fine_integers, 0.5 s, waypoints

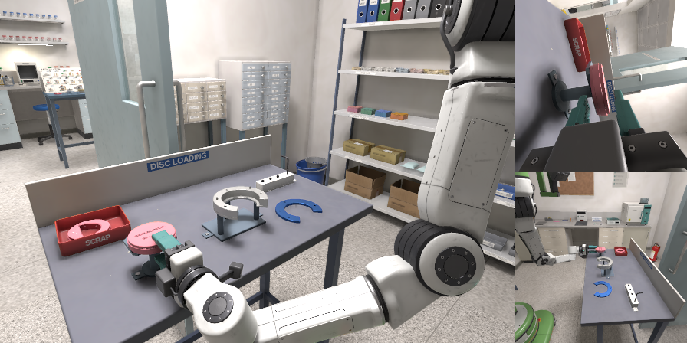R 679 403 81, 100 0 0, 0 0 100, 40. Base. Camera 179 586 441, 71 -61 -36, -65 -76 2
67927,40261,8080,12083,12087,12082,4049,0,0,0

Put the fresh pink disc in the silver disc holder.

69334,40295,8043,12085,12106,12098,49,9,12,1
